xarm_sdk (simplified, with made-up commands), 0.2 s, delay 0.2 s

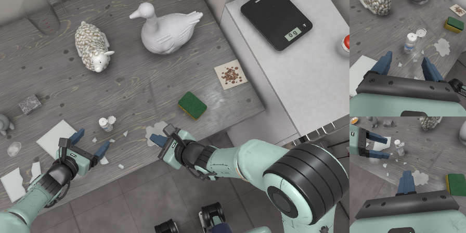R 366 19 142, 57 46 -68, 63 -78 0, 0. L 444 203 73, 53 -56 -64, -72 -69 0, 80. Camera 199 24 1018, 23 -9 -97, -34 -94 0
right.set_servo_cartesian([365.7, 19.1, 142.3, -179.7, -47.0, 38.7])
right.set_gripper_position(0)
left.set_servo_cartesian([443.8, 203.0, 72.8, 179.8, -49.9, -46.3])
left.set_gripper_position(723)

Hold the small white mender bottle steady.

right.set_servo_cartesian([365.7, 18.9, 142.2, -179.6, -47.0, 38.7])
left.set_servo_cartesian([458.9, 186.1, 54.6, 179.8, -49.9, -46.3])
left.set_gripper_position(578)
